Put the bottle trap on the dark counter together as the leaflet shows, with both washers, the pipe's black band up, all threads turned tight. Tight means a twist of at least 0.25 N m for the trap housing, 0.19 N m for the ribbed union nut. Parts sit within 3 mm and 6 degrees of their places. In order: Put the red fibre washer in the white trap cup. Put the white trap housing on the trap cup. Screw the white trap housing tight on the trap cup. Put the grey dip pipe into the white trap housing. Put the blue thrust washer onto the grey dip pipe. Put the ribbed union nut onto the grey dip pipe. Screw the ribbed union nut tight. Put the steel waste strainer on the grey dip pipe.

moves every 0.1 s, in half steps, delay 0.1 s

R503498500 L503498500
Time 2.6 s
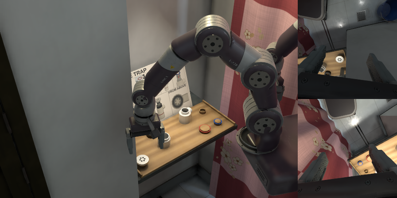C537 R605714517501600500402501479094e643602495 L494716465501600500402501479094e540607460

L516500507
L534502520501500501500
L560506537
L579510553
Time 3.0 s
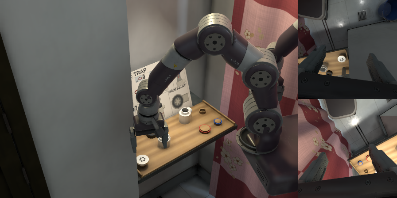C537 R605714517501600500402501479094e643602495 L498717468500600500402500479094e542606461

R503500500 L589512566
L592512572
L589514577
L582516582
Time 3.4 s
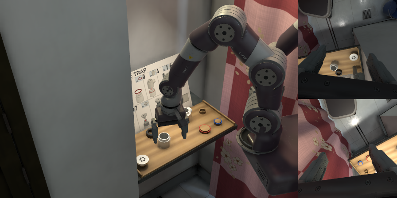C537 R605714517501600500402501479094e643602495 L517720483499600499402499479094e551604467

L575514586
L568514587
L554512576
L538508558
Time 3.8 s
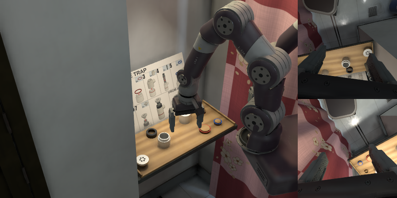C537 R605714517501600500402501479094e643602495 L531723500499600499402499479094e557604477

L523502534
L510500513
hold
hold
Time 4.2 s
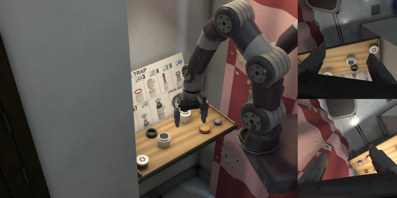C537 R605714517501600500402501479094e643602495 L535724507500600500402500479094e558606482

hold
hold
hold
L504496499
hold
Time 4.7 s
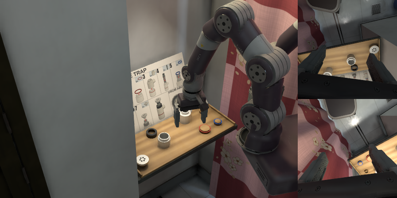C537 R605714517501600500402501479094e643602495 L535724507500600500402500479094e558606482

hold
hold
L503498500 B501505500
B505517500
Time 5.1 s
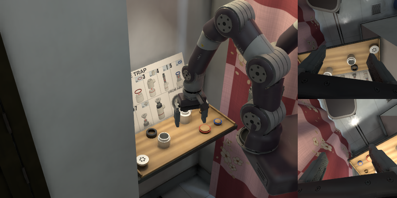C537 R605714517501600500402501479094e643602495 L535724507500600500402500479094e558605482

B509532500
B511542500
B512544500
B511538500
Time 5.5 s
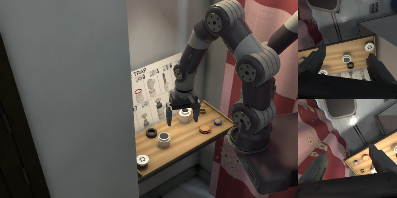C537 R594714518500600500402500479094e630602495 L524723507499600500402499480094e546606482

B507525500
hold
hold
hold
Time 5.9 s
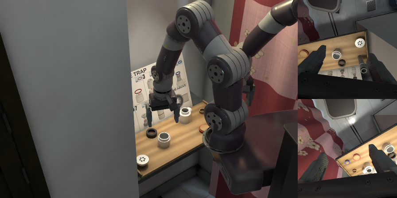C537 R580715519502600499402501479094e619602496 L510724508501600500402501479094e535605483

hold
hold
hold
hold
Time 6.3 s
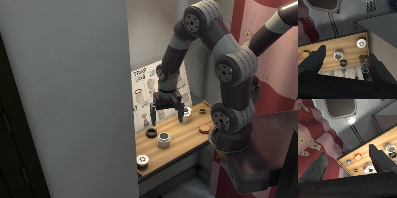C537 R582714518501600500402501479094e619602496 L512724508500600500402500479094e535606483

hold
hold
L517504514500504500480
L528514534500508500500
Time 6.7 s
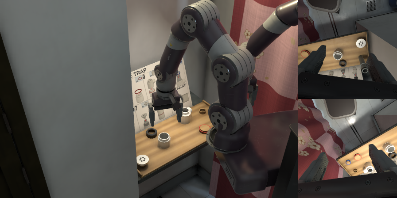C537 R582714518501600500402501479094e619602496 L512724508500600500402500479094e535605483

L541532549500512500500
L551548559500514500500
L555554563500512500500
L558554563503512500500
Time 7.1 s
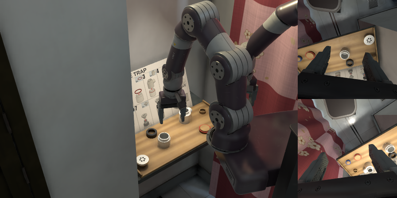C537 R582714518501600500402501479094e619602496 L519731518500600499401500487074e536610493

L560556562503512500500
L557556562501512499500
L557556562501514499500
L555556563503514500500
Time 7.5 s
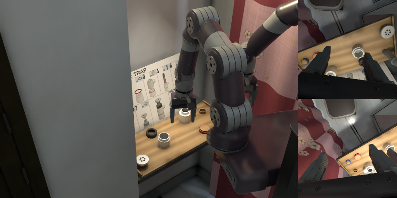C537 R582714519501600500402501479094e619602496 L531743532499600499400499496074e541621507

L557556562504512499500
L557556562503512497500
L557554562501514499500
L557556562503514500500
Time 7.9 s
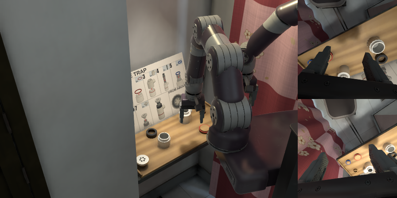C537 R582714519501600500402501479094e619602496 L542755545500600499400500505074e548634519

L555556563503512500500
L554556562501512499500
L554556562501512499500
L551556556503512500500
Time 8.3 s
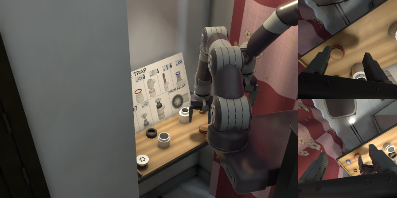C537 R582714519501600500402501479094e619602496 L554768559499600499401500515074e556648528

L538548541503510500500
L526538525503508500500
L511520511
L504506501
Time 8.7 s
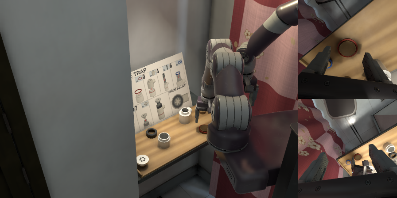C537 R582714519501600500402501479094e619602496 L562778568499600499402499522074e561662532

L501498499501500499500
hold
hold
hold
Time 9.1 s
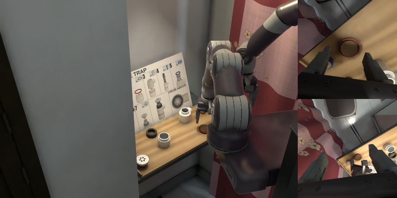C537 R582714518501600500402501479094e619602496 L562779569500600500403500522074e561663532

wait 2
L500500497
hold
L499498499
hold
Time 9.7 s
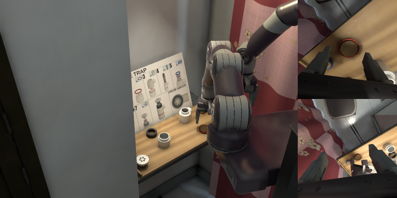C537 R582714519501600500402501479094e619602496 L562780569500600500403500522074e561663532

hold
L499522499
L497544500
L497546500
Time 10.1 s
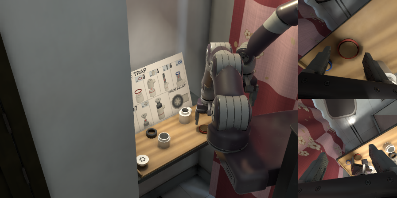C537 R582714518501600500402501479094e619602496 L561783569500600500403500522074e561664532

L499534499
L500518497
hold
L501498499
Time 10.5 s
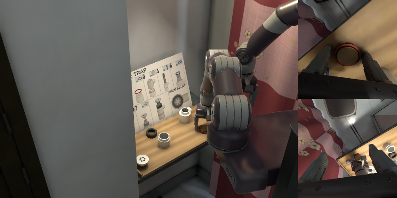C537 R582714519501600500402501479094e619602496 L561789569500600500403500522074e561672533

hold
L501498499500500500477
hold
hold
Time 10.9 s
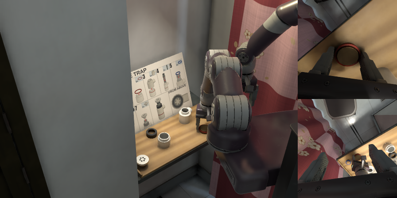C537 R582714519501600500402501479094e619602496 L561789569500600500403500522057e561672533

hold
L501494499
L499478499500500500492
L493460496
L469450483500500500500
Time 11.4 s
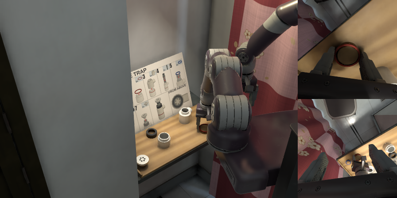C537 R582714519501600500402501479094e619602496 L561787569500600500403500522057e561670533

R500498497 L442448471
L423458461
L414468456
L408474454
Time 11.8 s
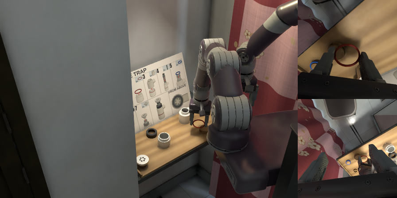C537 R582714518501600499402501479094e619602496 L550777564500600501403500523057e553659531

L406476455
L408476456
L409476455
L408484454
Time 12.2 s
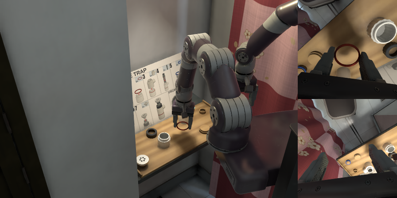C537 R582714519501600499402501479094e619602496 L531772555501600501403500523057e539652526

L414494456
L436510468
L465522482
L486518492
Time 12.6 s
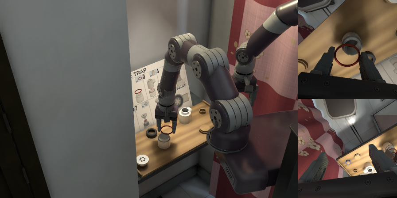C537 R582714518501600500402501479094e619602496 L513771547501600500403501522057e527651520

hold
hold
hold
L503508497
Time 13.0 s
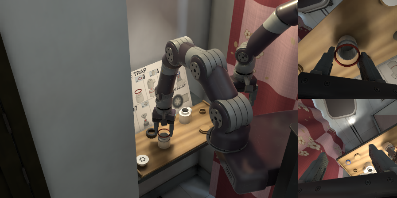C537 R582714519501600500402501479094e619602496 L511774546500600500403500522057e525653520

L503520497
L501522499
L501516499
L501516499
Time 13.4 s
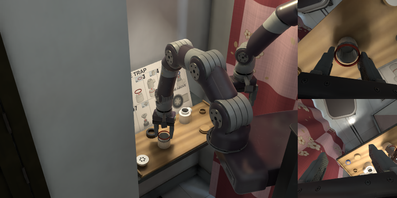C537 R582714518501600500402501479094e619602496 L511778545500600500403500522057e525656521

L503514500
L503510497
hold
hold
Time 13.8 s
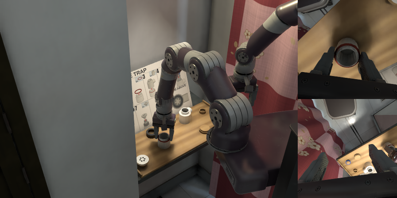C537 R582714518501600500402501479094e619602496 L511781546500600500403500523057e525659521

hold
hold
hold
L504498499
hold
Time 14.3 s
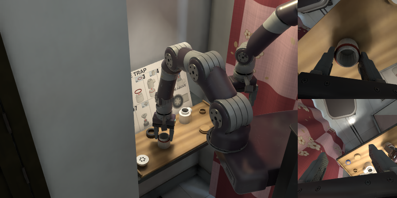C537 R582714518501600500402501479094e619602496 L511781545500600500403500522057e525659521

hold
hold
L501498499500500500513
hold
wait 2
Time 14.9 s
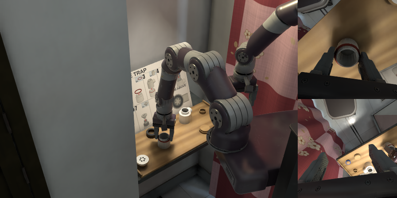C537 R582714518501600500402501479094e619602496 L512781545500600500403500523057e525659521

hold
hold
hold
hold
L504484501501496501500
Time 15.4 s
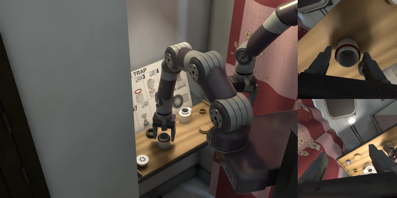C537 R582714518501600500402501479094e619602496 L512781545500600500403500523070e525659521

L506460506501492501500
L518452524500474500490
L538460555499450499500
L554472579500436500500
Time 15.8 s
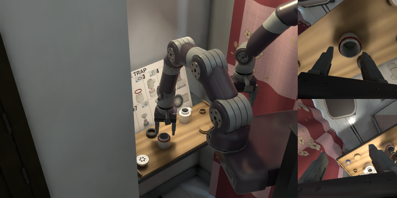C537 R582714518501600500402501479094e619602496 L514774549500600500400500508060e527654521

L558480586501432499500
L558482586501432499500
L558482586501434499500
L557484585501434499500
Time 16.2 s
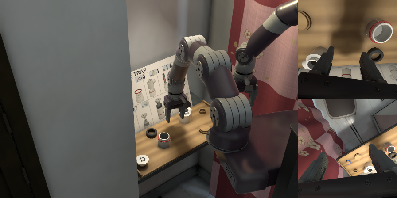C537 R582714519501600500402501479094e619602496 L526769568499600500409499459060e537655528

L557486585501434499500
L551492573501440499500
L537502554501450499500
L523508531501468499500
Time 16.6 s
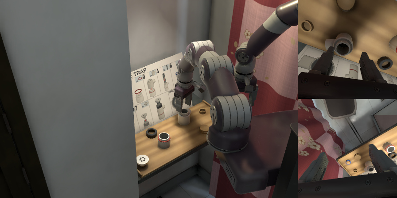C537 R582714519501600500402501479094e619602496 L537767585499600499437499422060e545663533

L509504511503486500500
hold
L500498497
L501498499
